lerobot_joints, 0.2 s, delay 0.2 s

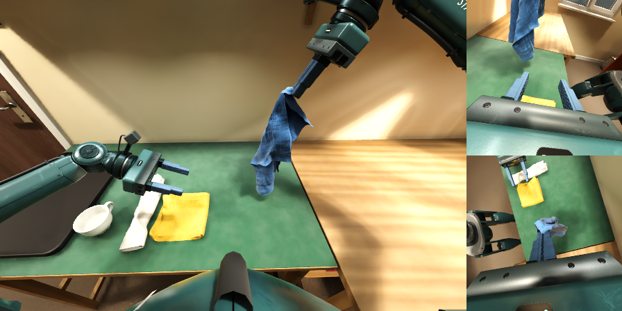R joints 106 40 -71 82 -62 99 -34, 478 -142 1192, 0 47 -88, 100 -4 -2, 2. L joints 43 65 -50 111 132 -57 110, 402 139 980, -1 -92 -39, -100 1 -1, 60. Torso joints 372. Base. Head 0 40. Camera 114 0 1310, 77 0 -64, 0 -100 0
{"right_j1.pos": 105.7, "right_j2.pos": 40.1, "right_j3.pos": -70.7, "right_j4.pos": 82.4, "right_j5.pos": -61.6, "right_j6.pos": 98.6, "right_j7.pos": -33.6, "right_grip.pos": 1, "left_j1.pos": 43.3, "left_j2.pos": 65.3, "left_j3.pos": -49.9, "left_j4.pos": 111.1, "left_j5.pos": 132.4, "left_j6.pos": -56.6, "left_j7.pos": 109.5, "left_grip.pos": 55, "t1.pos": 372.2, "forward.pos": 0.0, "left.pos": 0.0, "turn_left.pos": 0.0, "pan.pos": 0.0, "tilt.pos": 40.0}

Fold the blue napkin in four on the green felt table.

{"right_j1.pos": 107.1, "right_j2.pos": 42.1, "right_j3.pos": -68.5, "right_j4.pos": 86.9, "right_j5.pos": -58.5, "right_j6.pos": 99.6, "right_j7.pos": -30.4, "right_grip.pos": 2, "left_j1.pos": 43.4, "left_j2.pos": 65.3, "left_j3.pos": -49.9, "left_j4.pos": 111.1, "left_j5.pos": 132.4, "left_j6.pos": -56.6, "left_j7.pos": 109.5, "left_grip.pos": 55, "t1.pos": 372.2, "forward.pos": 0.0, "left.pos": 0.3, "turn_left.pos": 0.0, "pan.pos": 0.0, "tilt.pos": 40.0}
